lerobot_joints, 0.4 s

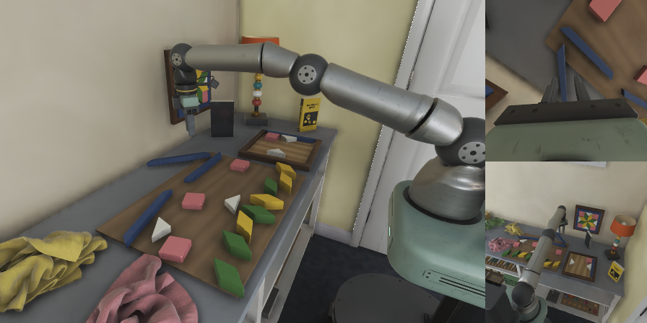R joints -1 68 11 26 -12 87 -41, 763 37 122, -1 -4 -100, -73 68 -2, 32. Torso joints 323. Base. Camera 246 719 446, 38 -80 -46, -90 -44 3
{"j1.pos": -1.3, "j2.pos": 67.6, "j3.pos": 10.6, "j4.pos": 26.4, "j5.pos": -12.2, "j6.pos": 87.4, "j7.pos": -41.0, "grip.pos": 29, "t1.pos": 323.1, "forward.pos": 0.0, "left.pos": 0.0, "turn_left.pos": 0.0}

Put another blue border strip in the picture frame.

{"j1.pos": 0.4, "j2.pos": 70.5, "j3.pos": 10.5, "j4.pos": 30.3, "j5.pos": -11.5, "j6.pos": 80.9, "j7.pos": -40.0, "grip.pos": 29, "t1.pos": 323.0, "forward.pos": -0.2, "left.pos": 0.0, "turn_left.pos": 0.0}
